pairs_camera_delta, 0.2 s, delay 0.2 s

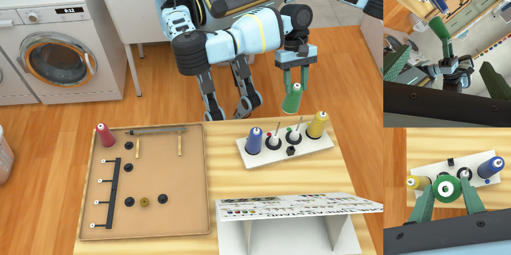R 320 -123 962, 16 89 43, -97 22 -10, 41. L 581 -169 905, -89 36 27, -24 14 -96, 110. Base. Camera 1008, -6 -56 -83

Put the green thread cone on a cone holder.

R: position x=+26 y=-5 z=-2 rotation rx=-0.2 ry=+0.2 rz=-0.3 grip=-10 | L: position x=+0 y=+0 z=+0 | base forward=+0 left=+0 turn_left=+0.0
